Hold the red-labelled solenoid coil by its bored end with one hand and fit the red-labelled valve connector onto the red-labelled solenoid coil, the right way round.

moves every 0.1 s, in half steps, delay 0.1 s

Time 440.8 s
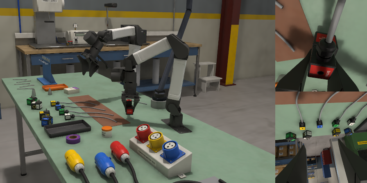C515 R426586673451575455568500427064 L489616612497599487600504506036

L458358444507512493500
L459386424506516487500
L453418404506520487500
L451440389507524491500
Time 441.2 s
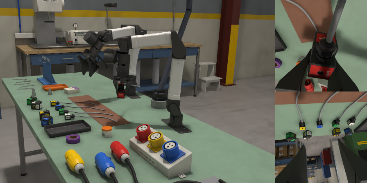C515 R426586673451575455568500427064 L479595604493599490600508505036

L456460374507526495500
L464474360508528497500
L479484351508530499500
L494490347508530499500
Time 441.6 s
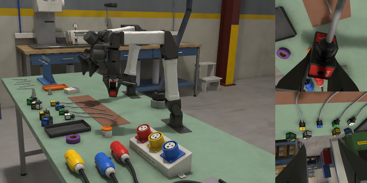C515 R426586673451575455568500427064 L471590584495599491600505501036

L511492348506532501500
L525492350505532503500
L540492355503532504500
L555494357503530504500
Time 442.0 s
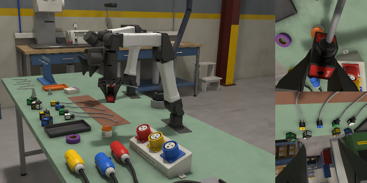C515 R426586673451575455568500427064 L471590560494599492600505494036

L572494364503530504500
L587494369501530504500
L598494374499528506500
L603494379495528507500
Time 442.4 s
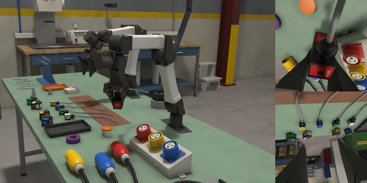C515 R426586673451575455568500427064 L482590539493599491599506487036

L615492391493528507500
L626492404493530505500
L635494414491530506500
L641494425490528504500
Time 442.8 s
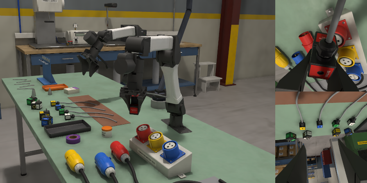C515 R426586674451575455568500427064 L499590523491599490598507481036

L648496438489528504500
L654494453488528502500
L661492467484528503500
L665488478482530501500
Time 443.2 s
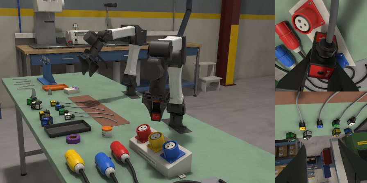C515 R426586674451575455568500427064 L521592513491599488597506475036

L660498489480530499500
L654516498479530497500
L639546507481528495500
L625576509483526495500
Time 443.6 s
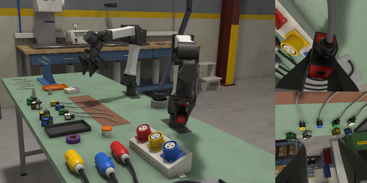C515 R426586674451575455568500427064 L545594511491598483595504469036

L603598507483524495500
L583612498483522495500
L558610492483520497500
L538598483486516498500
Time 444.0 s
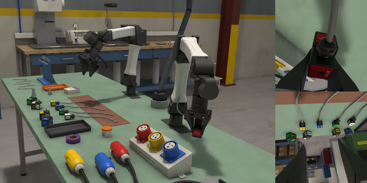C515 R426586674451575455568500427064 L560610515492598484593502463036

L523580480
L514568477
L508568486494506501500
L504570499500504502500
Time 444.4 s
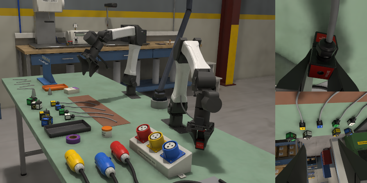C515 R426586674451575455568500427064 L563621515492598480591499459036

R504502511 L502564510507504503500
L498554514509502505500
R500500500500500500500 L500500500500500500500
hold
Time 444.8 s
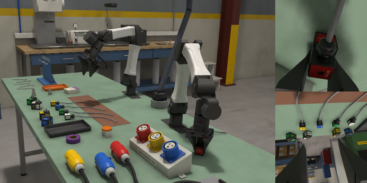C515 R426586673451575454568500427064 L563626515491598481591500458036

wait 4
L500500500500500500526
hold
hold
hold
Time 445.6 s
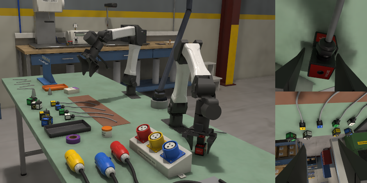C515 R426586673451575454568500427064 L563626515491598481591500458062

L502496500
L508476497498502498500
L513450496496502499500
L518414497495502497500
L522378498495502495500
L521346506497502492500
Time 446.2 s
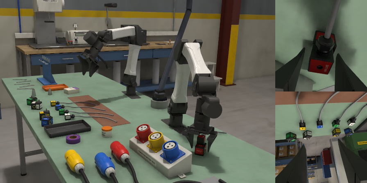C515 R426586673451575454568500427064 L564623515491598482591500458062

L518332519501502494503
L514344534
L509370543
L506412548512500498500
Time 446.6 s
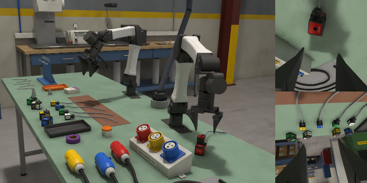C515 R426586673451575454568500427064 L566601512494597476590496457065

hold
hold
hold
hold
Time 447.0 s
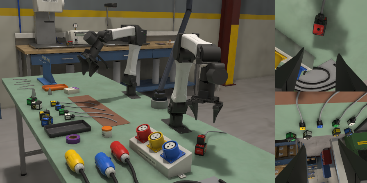C515 R426586673451575454568500427064 L566595517493598482590499457065

hold
hold
hold
hold
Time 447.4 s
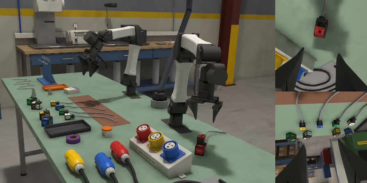C515 R426586673451575454568500427064 L566595518493598484590500457065

hold
hold
hold
hold
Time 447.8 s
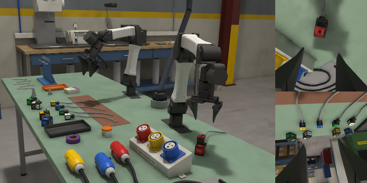C515 R426586673451575454568500427064 L566595518493598484590500457065

hold
hold
hold
hold
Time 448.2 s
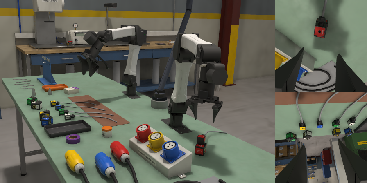C515 R426586673451575454568500427064 L566595518493598484590500457065

done
